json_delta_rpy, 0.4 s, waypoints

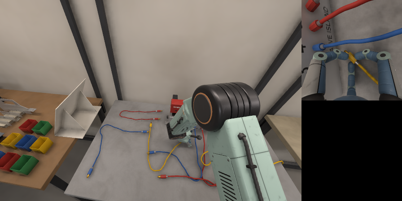R 529 48 868, 44 -44 -78, -56 55 -62, 19, tips 0 -17 133, 15 8 133, -16 8 132. Base. Camera 53 222 1565, 75 11 -66, 14 -99 0

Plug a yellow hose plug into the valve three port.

{"arm": {"position": {"x": 0.4, "y": -1.0, "z": -4.7}, "rotation": {"roll": 0.0, "pitch": -0.2, "yaw": 0.1}, "grip": 0.00, "thumb": {"thumb_x": 0.0, "thumb_y": 3.7, "thumb_z": -3.1}, "index": {"index_x": -6.1, "index_y": -1.8, "index_z": -3.3}, "middle": {"middle_x": 5.7, "middle_y": -1.8, "middle_z": -3.1}}, "base": {"forward": -0.1, "left": 0.1, "turn_left": 0.0}}
